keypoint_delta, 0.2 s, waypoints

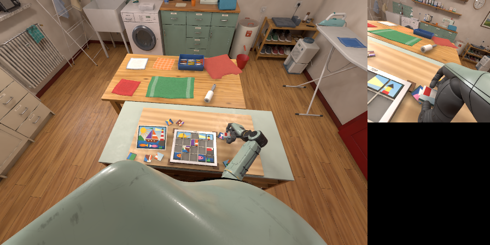R 289 835 466, -33 94 5, 13 -1 99, 24, tips 22 27 129, 22 86 131, 8 54 76, -13 52 68. Base. Head 46 55. Camera 892, 0 82 57, 100 0 0

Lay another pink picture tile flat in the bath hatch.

R481500505508500489487500459t501511497i502490497m500500500r500500500 B500500500 E500500
